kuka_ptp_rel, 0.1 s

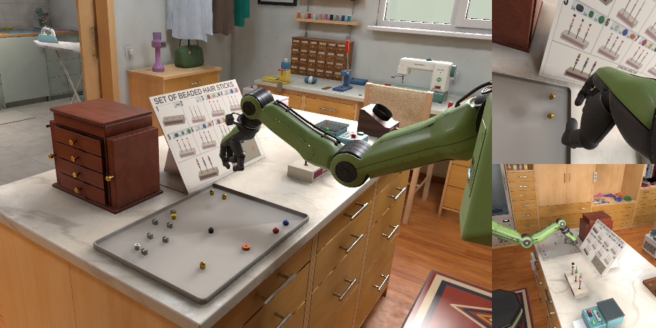R joints 51 16 65 -90 26, 681 -324 88, -10 12 -99, 81 -57 -15, 14, tips 18 26 106, 17 67 108, 6 43 74, -10 40 66. Torso joints 711. Base. Camera 214 720 551, 35 -86 -36, -92 -39 4

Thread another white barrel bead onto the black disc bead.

PTP_REL {A1 0.32, A2 -1.83, A3 -1.65, A4 2.19, A5 -3.03}
GRIP(14.0)
